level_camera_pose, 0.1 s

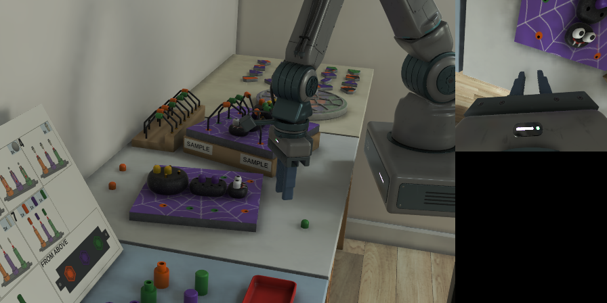R 141 547 1201, -1 100 0, -27 0 96, 26. Base. Camera 1419, 2 36 93, 100 -5 0
R535637550499600500473500596026 B500500500

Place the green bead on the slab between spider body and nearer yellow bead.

R545640547500600500473500596026
